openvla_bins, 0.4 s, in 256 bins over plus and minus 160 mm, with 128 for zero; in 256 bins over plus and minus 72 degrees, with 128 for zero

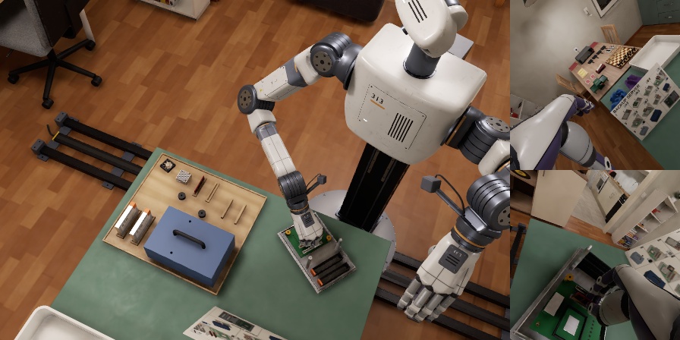R 177 220 1546, 0 55 84, 52 71 -47, 0, tips 16 39 124, 23 53 125, 7 53 125, -10 40 64, -21 39 57. L 313 214 912, -3 51 86, 62 -67 42, 96, tips 15 12 123, 21 -106 124, 4 -106 125, -13 -107 122, -28 -104 102. Base. Camera 1487, 3 -51 -86

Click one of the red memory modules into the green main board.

128 128 128 128 128 128 0 128 126 129 128 128 128 128 128 128 128 128 125 129 129 127 128 128 128 128 128 128 255 128 128 128 128 128 128 128 128 128 128 128 128 128 128 128 128 128 128
